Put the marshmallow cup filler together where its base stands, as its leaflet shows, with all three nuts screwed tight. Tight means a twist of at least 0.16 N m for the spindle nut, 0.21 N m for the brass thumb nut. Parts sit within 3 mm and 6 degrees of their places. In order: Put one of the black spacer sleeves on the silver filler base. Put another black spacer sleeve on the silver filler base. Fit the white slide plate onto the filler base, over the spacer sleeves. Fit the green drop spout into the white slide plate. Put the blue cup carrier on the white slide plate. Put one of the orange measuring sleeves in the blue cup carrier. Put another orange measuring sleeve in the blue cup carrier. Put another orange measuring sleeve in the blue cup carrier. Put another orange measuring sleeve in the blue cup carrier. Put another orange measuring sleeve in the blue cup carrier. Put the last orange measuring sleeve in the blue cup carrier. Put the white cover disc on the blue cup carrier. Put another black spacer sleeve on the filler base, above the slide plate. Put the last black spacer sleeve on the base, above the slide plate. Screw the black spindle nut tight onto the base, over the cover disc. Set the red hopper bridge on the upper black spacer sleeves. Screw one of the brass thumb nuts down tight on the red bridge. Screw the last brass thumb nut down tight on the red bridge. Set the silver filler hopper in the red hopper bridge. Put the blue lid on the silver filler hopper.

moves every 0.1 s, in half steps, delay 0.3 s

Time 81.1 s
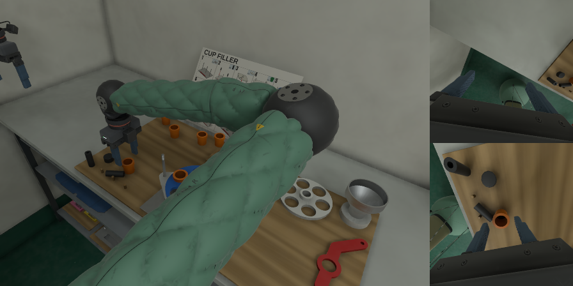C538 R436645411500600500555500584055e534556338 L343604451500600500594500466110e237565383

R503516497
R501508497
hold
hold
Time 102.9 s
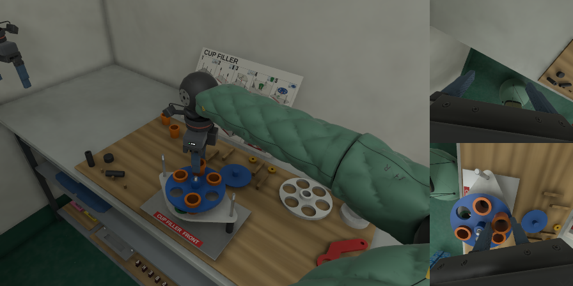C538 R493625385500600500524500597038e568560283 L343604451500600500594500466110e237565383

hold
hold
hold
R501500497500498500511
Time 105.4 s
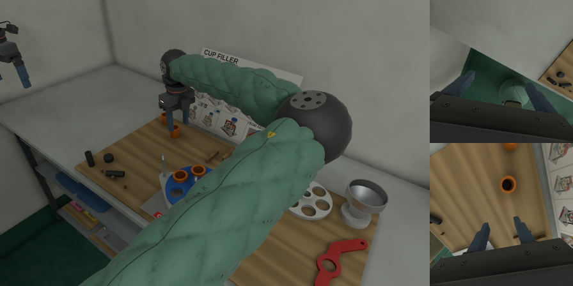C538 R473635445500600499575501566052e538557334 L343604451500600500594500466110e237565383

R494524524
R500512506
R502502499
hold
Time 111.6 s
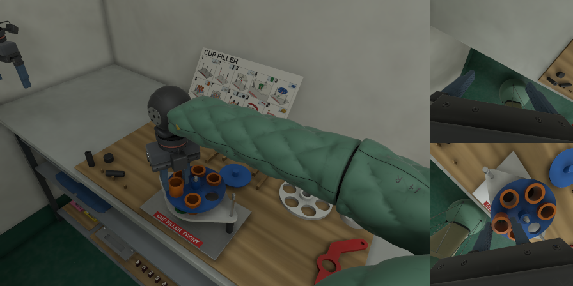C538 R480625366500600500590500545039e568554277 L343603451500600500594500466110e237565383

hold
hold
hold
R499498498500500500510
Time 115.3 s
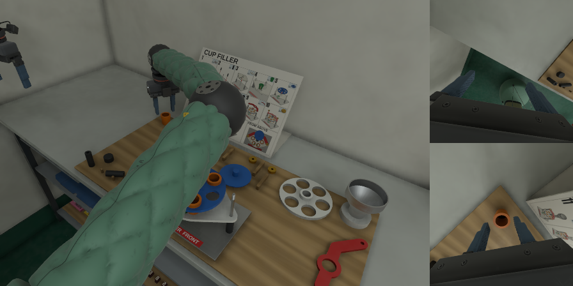C538 R456645481500600499589501545052e503569364 L343604451500600500594500466110e237565383

R501520497
R503520497
R503514497
hold
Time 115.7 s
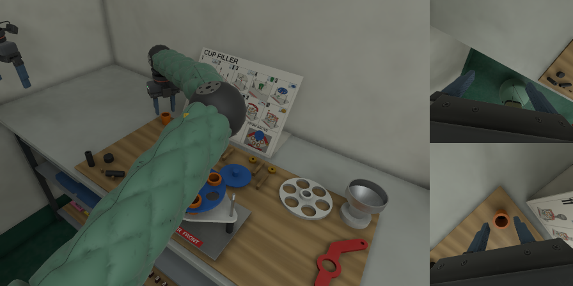C538 R456646481500600500589500545052e503570364 L343604451500600500594500466110e237565383

R501500497
R501498497502500499482
hold
hold
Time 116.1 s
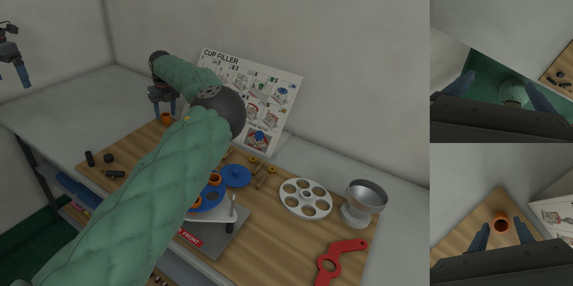C538 R456650481500600500589500545052e503572364 L343604451500600500594500466110e237565383

hold
hold
hold
R501496497500500500494
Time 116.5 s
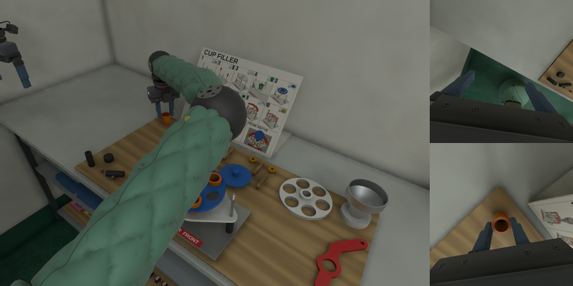C538 R456650481501600501589499545039e503571364 L343604451500600500594500466110e237565383

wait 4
R500496496
hold
hold
hold
R502484495
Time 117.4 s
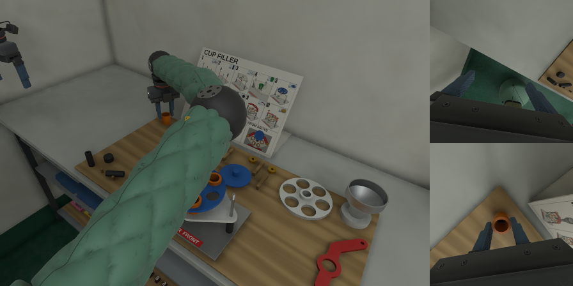C538 R456650481501600501589499545039e503571364 L343604451500600500594500466110e237565383

R506470487
R516454464500502500500
R524446437499506503500
R534438413499512503500
R539438403498520501500
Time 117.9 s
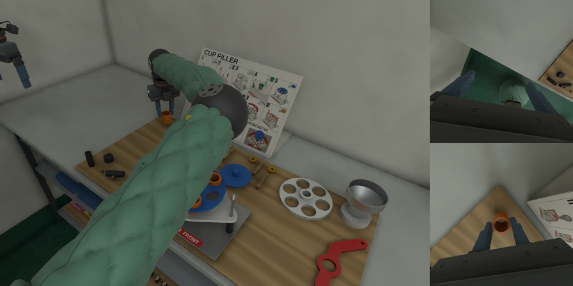C538 R457647480501600501589499545039e505570363 L343604451500600500594500466110e237565383

R541440398498526501500e565456437
R540444396498530501500
R543444391498534501500
R543448391498534501500
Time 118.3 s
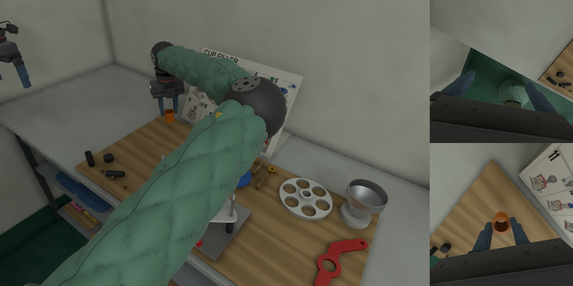C538 R464635464500600501593499536039e521559350 L343603451500600500594500466110e237565383

R543450391498534501500
R543452391498534501500e553472421
R544454390498534501500e552474415
R544458390498534501500e550482414
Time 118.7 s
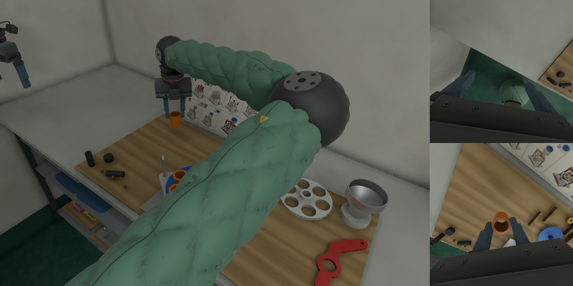C538 R472624441500600501599500513039e537549332 L343603451500600500594500466110e237565383

R545460385498536501500e550488409
R546464383498534501500e548494405
R547470385498534501500e546500404
R547476385498534501500e541506404
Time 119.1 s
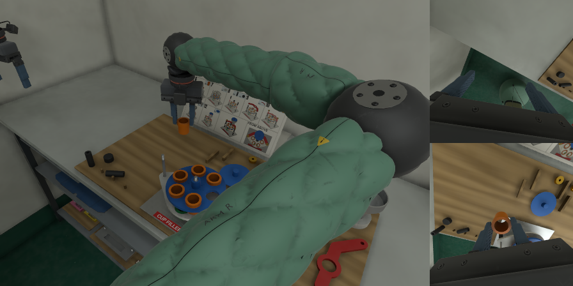C538 R482615418500600501599500488039e549542311 L343603451500600500594500466110e237565383

R545484385498532501500e540514400
R547492385498530501500e539524398
R543510392498524501500e535534409
R538526405498518501500
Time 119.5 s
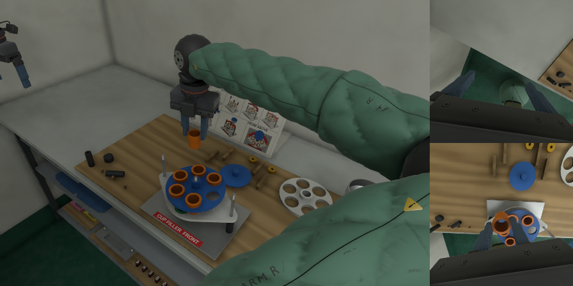C538 R491608393500600501593501463039e560541287 L343603451500600500594500466110e237565383

R527544431497512499500
R518554454
R509548475500502500500
R502532488
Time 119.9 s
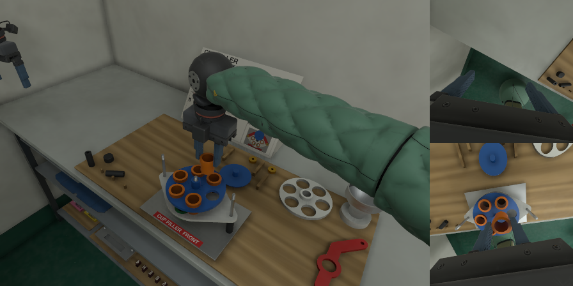C538 R500611371499600501585501447039e569548264 L343603450500600500594500466110e237565383

R500514496
hold
hold
hold
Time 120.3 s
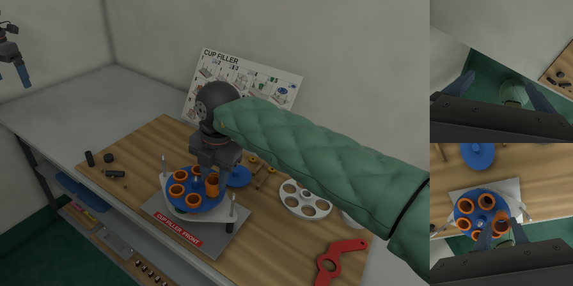C538 R503621364500600500583501444039e571555258 L343604451500600500594500466110e237565384

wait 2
R499498498
R498498501
hold
R499498498
hold
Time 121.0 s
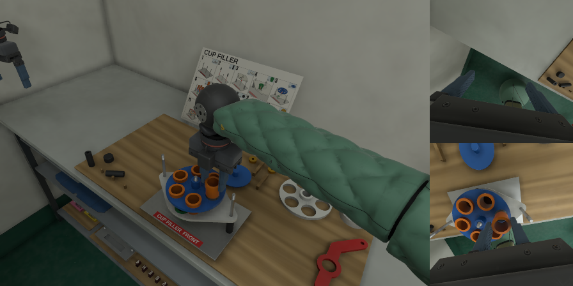C538 R503621364500600500583500444039e572555258 L343603451500600500594500466110e237565384

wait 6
R501502497
R501506497e496494512
R501508497
R499506498
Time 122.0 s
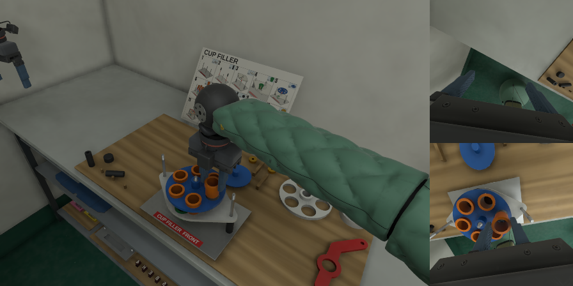C538 R503621365500600500583500444039e571555258 L343603451500600500594500466110e237565383

R499510498
R501512497499500498500
R500522496
R499530496
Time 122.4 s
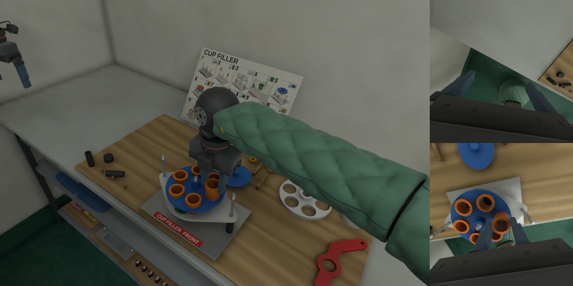C538 R503623364500600500583500444039e571555258 L343603451500600500594500466110e237565383

R499526498
R499514498
hold
hold
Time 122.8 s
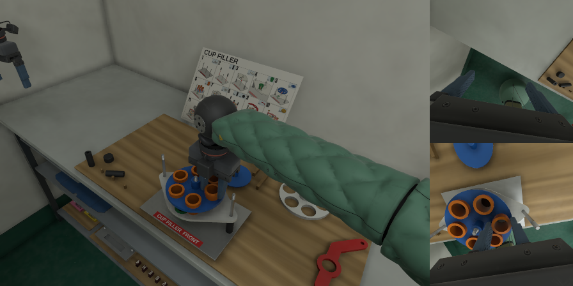C538 R503629364500600500583499444039e572557260 L343603451500600500594500466110e237565383

hold
R501498497500500500510
hold
hold
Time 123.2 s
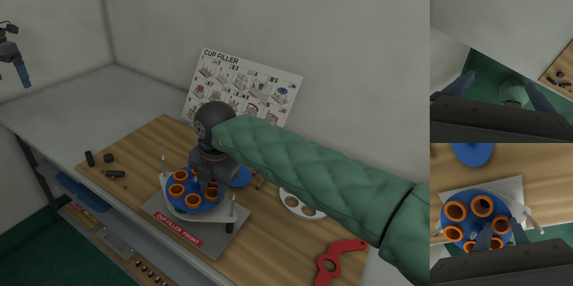C538 R503631364500600500583500444039e572557260 L343603451500600500594500466110e237565383

hold
R499490498
R499478498
R510470503
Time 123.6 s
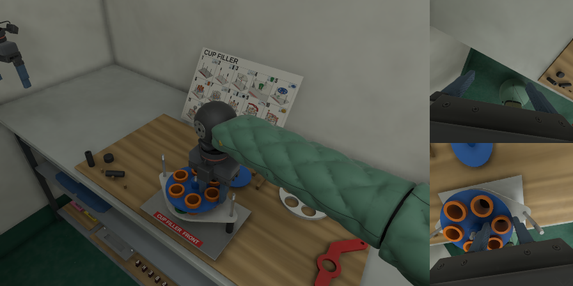C538 R503631364500600500583500444049e572558260 L343603451500600500594500466110e237565383

R529466508501498502500
R553474513501494502500e501500491
R580490522500488500500e503506490
R600504529500480500500e504514494
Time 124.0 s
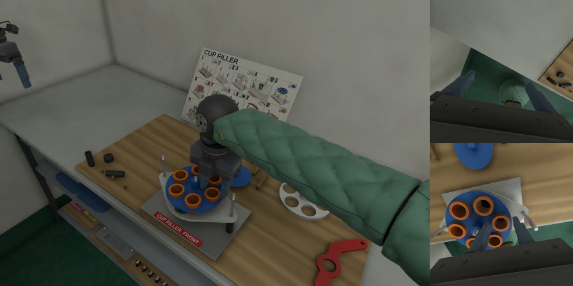C538 R504626365500600500583500445049e572557259 L343603451500600500594500466110e237565383

R605518531500476500500e504520500
R608524533502472499503e504520505
R607528531501472497500e504518509
R604532530501472497500e502514516
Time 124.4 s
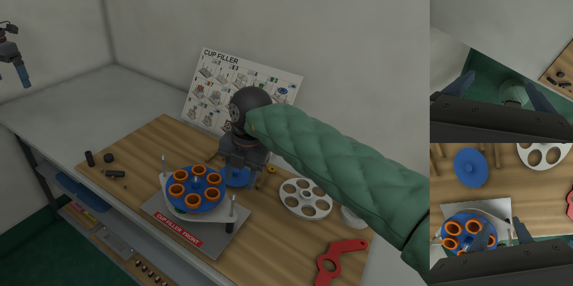C538 R519625370499600500588501452049e573559255 L343603451500600500594500466110e237565383

R603536532502472499500
R601540531502474499500
R602546530499474498500
R593546528499478498500
